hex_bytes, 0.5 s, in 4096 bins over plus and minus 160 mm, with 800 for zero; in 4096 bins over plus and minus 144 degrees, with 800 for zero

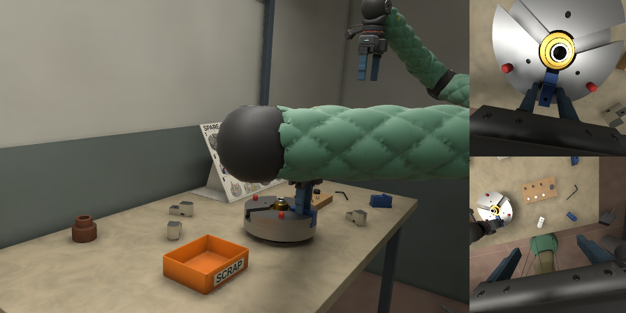R 421 -10 1253, 0 100 0, 59 0 81, 110. L 207 356 1030, 0 100 0, 58 0 81, 36. Base. Camera 451, 1 21 98, 100 -5 0

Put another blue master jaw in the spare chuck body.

7A6949A8F8018049372ED7FD6D561C800800800AC9800800800
